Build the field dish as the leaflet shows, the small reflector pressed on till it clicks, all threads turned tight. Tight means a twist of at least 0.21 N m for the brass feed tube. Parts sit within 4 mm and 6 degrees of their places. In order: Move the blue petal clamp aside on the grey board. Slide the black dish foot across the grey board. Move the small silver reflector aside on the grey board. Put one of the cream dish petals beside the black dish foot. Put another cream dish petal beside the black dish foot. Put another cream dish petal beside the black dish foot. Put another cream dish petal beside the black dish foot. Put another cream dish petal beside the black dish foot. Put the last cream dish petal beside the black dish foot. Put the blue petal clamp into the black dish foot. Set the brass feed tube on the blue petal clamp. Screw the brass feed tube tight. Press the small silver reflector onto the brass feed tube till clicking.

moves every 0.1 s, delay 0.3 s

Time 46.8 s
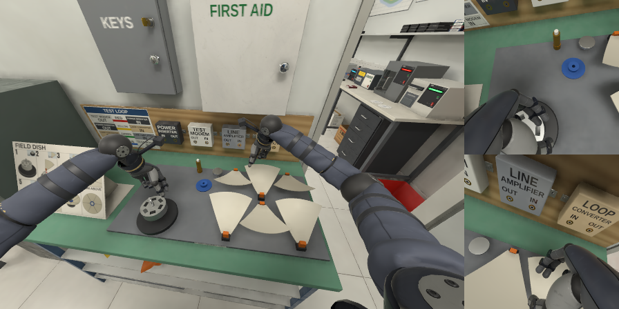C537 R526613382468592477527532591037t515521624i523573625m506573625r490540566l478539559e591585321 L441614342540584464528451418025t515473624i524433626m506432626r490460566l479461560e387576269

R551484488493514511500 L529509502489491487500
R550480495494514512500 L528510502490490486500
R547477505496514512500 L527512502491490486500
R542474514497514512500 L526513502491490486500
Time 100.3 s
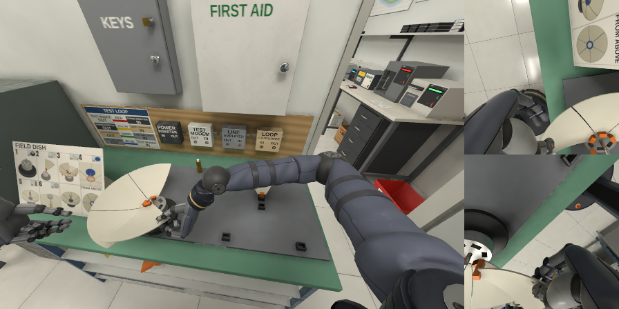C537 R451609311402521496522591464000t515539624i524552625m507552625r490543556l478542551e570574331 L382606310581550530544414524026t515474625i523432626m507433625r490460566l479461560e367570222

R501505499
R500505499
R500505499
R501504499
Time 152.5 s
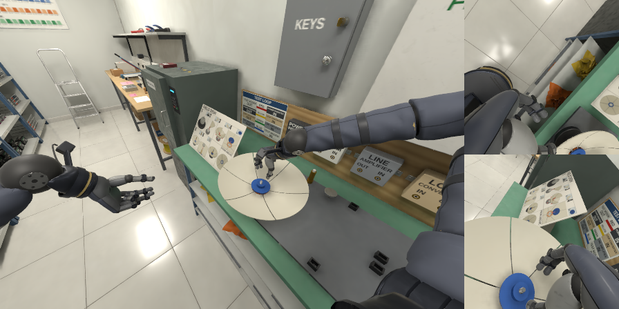C537 R535606364500600500461500592048t515515624i524578625m506578625r490540566l479539559e607522305 L440591328580531551534406504041t515481625i523425626m507425625r490460566l479461560e372577240

R546506519500519500500t500505500i500498500m500498500r500500499l501500500
R546505517500519499500t500496501i500501501m500500501r500500501
R547504516500519499500
R547503516501519499500i500501500
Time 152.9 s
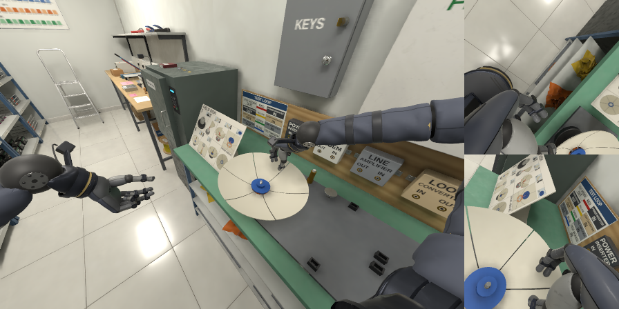C537 R551605373499600500484500599037t515522624i524574625m506575625r490540566l478539559e612524301 L440591328580531551534406504041t515481625i523425626m507425625r490460566l479461560e372577240

R546504516501519499500
R545505515500519500500
R544507514500519500500
R542509514500519499500
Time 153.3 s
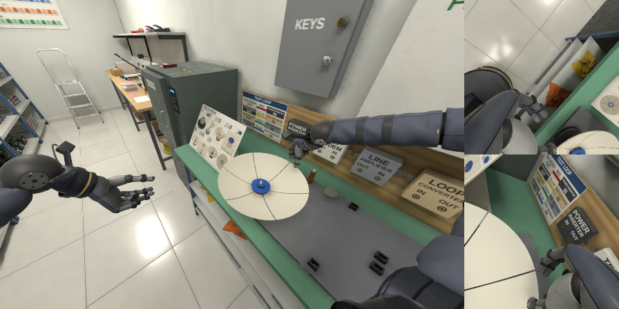C537 R571607380499600500512500599041t515519625i524575626m506575626r490540566l479539559e617528298 L440591328580531551534406504041t515481625i523425626m507425625r490460566l479461560e372577240

R541513514500518499500
R536522512500517499500
R530529510500515499500
R518532506500509499500
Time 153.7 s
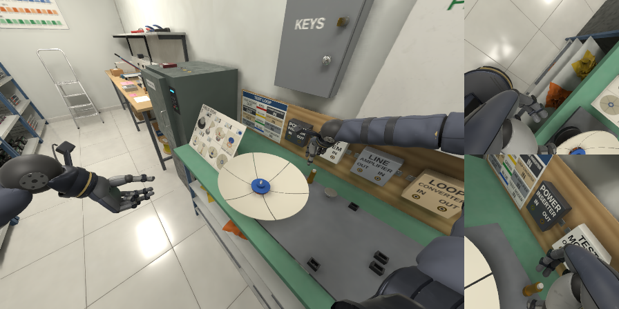C537 R590610387499600500540500592042t515518625i524575625m506575626r490540566l479539559e618531299 L440591328580531551534406504041t515481625i523425626m507425625r490460566l479461560e372577240

R508529503500504500500
R502517501
hold
R500499499
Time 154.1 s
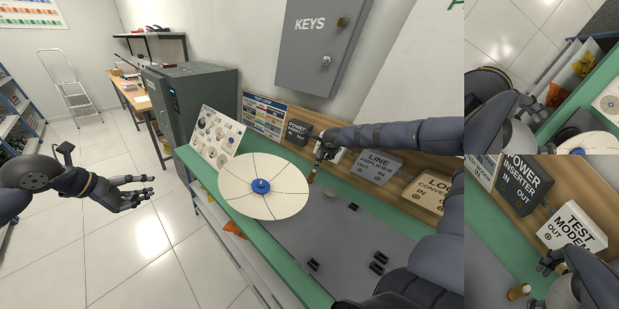C537 R603622391500600499558500581042t515518625i524575625m506575626r490540566l479539559e614534304 L440591328580531551534406504041t515481625i523425626m507425625r490460566l479461560e372577240

hold
hold
hold
R499509500
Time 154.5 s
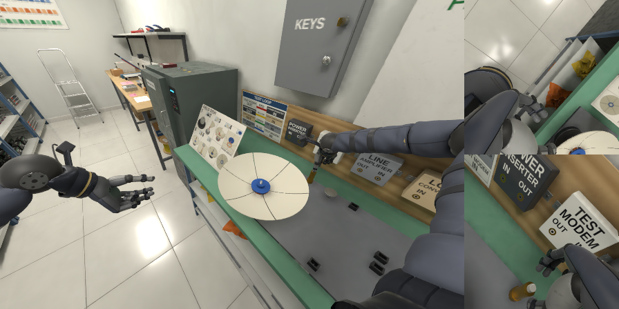C537 R604626392500600500559500581042t515518625i524575625m506575626r490540566l479539559e613536306 L440591328580531551534406504041t515481625i523425626m507425625r490460566l479461560e372577240

R499517500t500502500m500499500
R500524500i500498500
R500525500t500503500i500496500m500497500
R500520500t500505499i500498500m500497499r500500499
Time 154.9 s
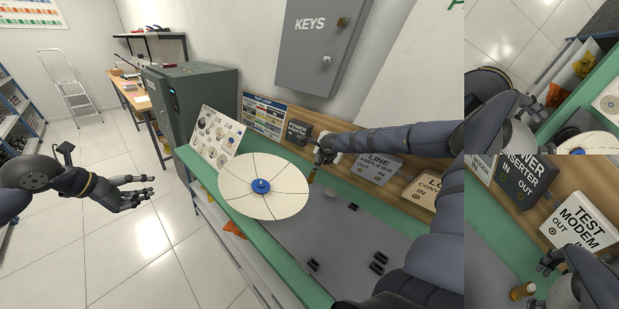C537 R604627391500600500559500581042t515518625i524575625m506575626r490540566l479539559e613536307 L440591328580531551534406504041t515481625i523425626m507425625r490460566l479461560e372577240

R500512500t500502500i500498500m500498500
R499505500
hold
R500500500
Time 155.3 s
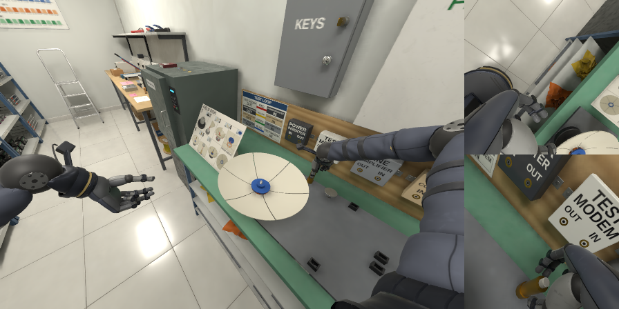C537 R604637391500600499559501581036t515522624i524572625m506572625r490540566l479539559e610540310 L440591328580531551534406504041t515481625i523425626m507425625r490460566l479461560e372577240

Rt500504500i500496500m500495500
Rt500505500i500495500
Rt500505500i500495500m500494500
Rt500505500i500495500m500494500
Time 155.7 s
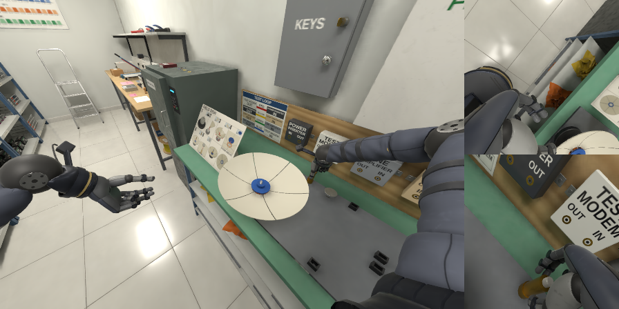C537 R604638392500600500559500581034t515522625i524571625m506571626r490540566l479539559e610541311 L440591328580531551534406504041t515481625i523425626m507425625r490460566l479461560e372577240

Rt500500499i500495500m500494500
Rt500499500i500495500m500494500
Ri500495500m500499499
Ri500495500
